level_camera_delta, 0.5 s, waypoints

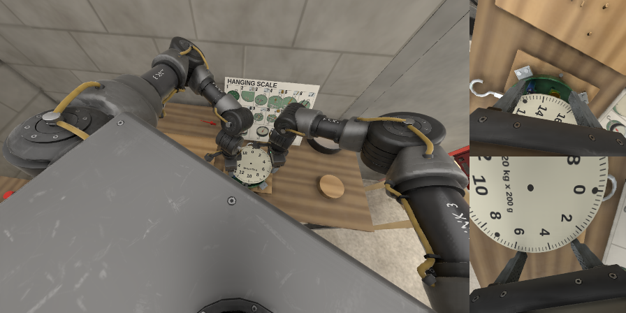R 169 654 304, 1 100 0, -10 0 100, 80. L -19 655 287, -1 100 1, -9 -1 100, 81. Base. Head 34 63. Camera 725, 0 89 45, 100 0 0

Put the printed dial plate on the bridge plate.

R489506502501500501499 L499506500500499499499 B500500500 E500500
